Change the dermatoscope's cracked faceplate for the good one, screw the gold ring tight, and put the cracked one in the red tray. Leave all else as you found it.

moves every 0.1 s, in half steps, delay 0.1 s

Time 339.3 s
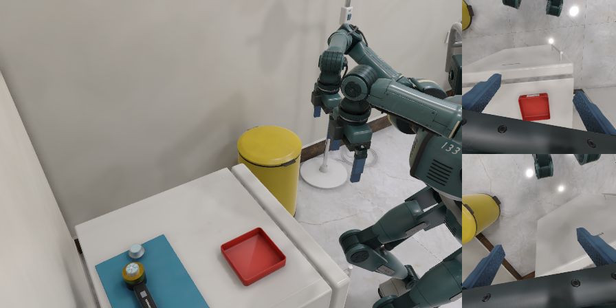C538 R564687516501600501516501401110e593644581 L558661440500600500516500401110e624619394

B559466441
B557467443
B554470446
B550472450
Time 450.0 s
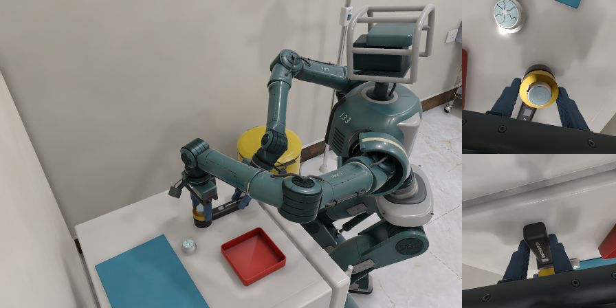C538 R498723464450582472548500413029e539651549 L472716451500600500450500587053e531658405

L499500498500614500500
L499500498500614500500e501506497
L499500498498614501500
L500500500498614501500
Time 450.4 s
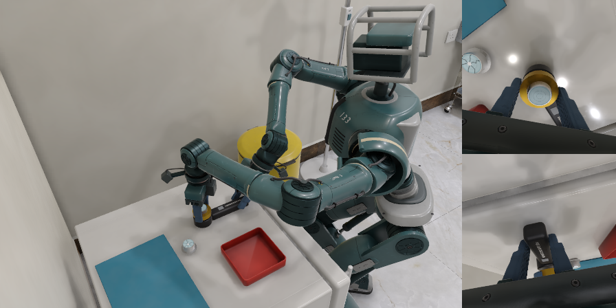C538 R498723464450582472548500412029e539651549 L472716451500600500532500595053e531660404

L500500500500616500500
L498500501500616500500e498502501
L497500499498614501500
L499500498498614501500
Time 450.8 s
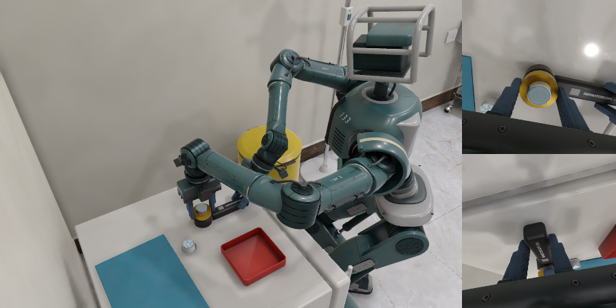C538 R498723464450582472548500412029e539651549 L472716451500600500593500538053e531662404

L500500500500614500500
L500500500500616500500
L498500501500614500500e498502501
L500500500500614500500
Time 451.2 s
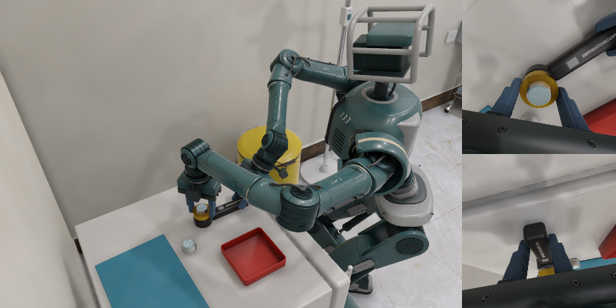C538 R498723464450582472548500412029e539651549 L472716451500600500589500455053e530664403

L500500500500614500500
L500500500500616500500
L500500500498616501500e498502501
L500500500497614499500
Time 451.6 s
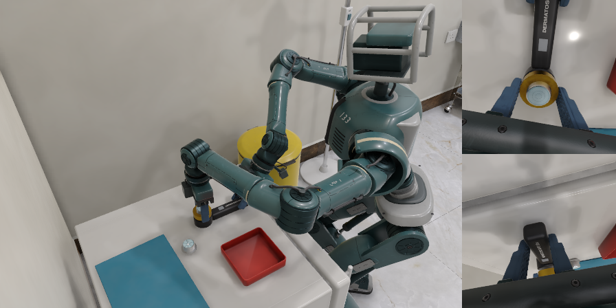C538 R498723464450582472548500413029e539651549 L472716451500600501525501403053e530665403

L500500500499606498500
L499500498499566498500
L499500498500524500500
hold
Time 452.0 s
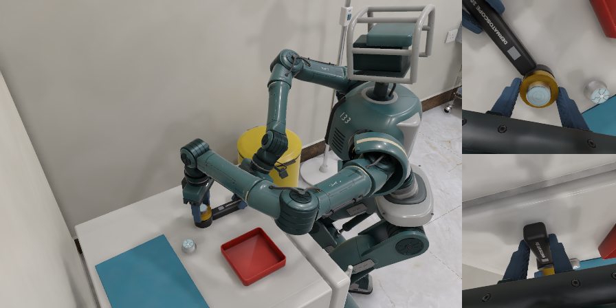C538 R498723464450582472549500413029e539651549 L472716451500600500465501406053e530666403

hold
L500500500498490501510
L500500500498476501509
L500500500500440500500
